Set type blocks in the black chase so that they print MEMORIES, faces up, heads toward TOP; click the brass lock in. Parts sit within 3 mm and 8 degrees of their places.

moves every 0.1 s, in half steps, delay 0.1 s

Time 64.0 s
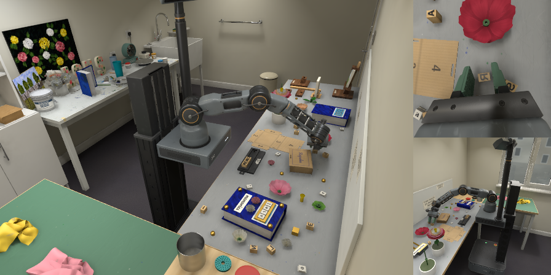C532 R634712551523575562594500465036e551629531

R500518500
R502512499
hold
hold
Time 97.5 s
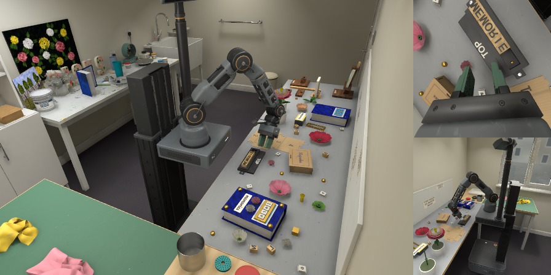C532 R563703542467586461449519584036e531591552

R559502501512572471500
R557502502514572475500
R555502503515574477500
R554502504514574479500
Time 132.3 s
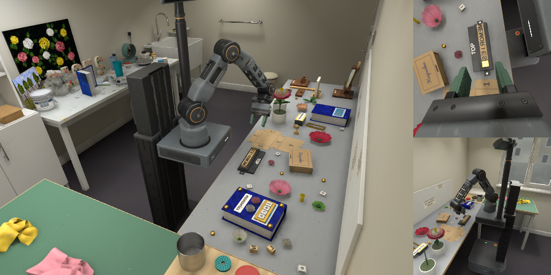C532 R555681560469574441412501547050e518582563

hold
hold
hold
hold
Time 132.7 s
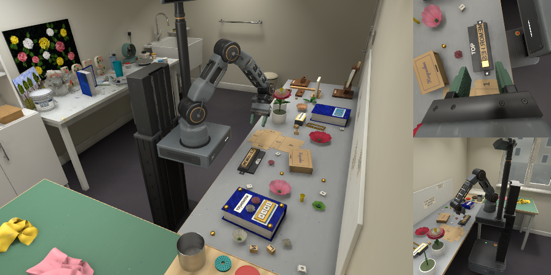C532 R555681560469574441412501547050e518582563

done
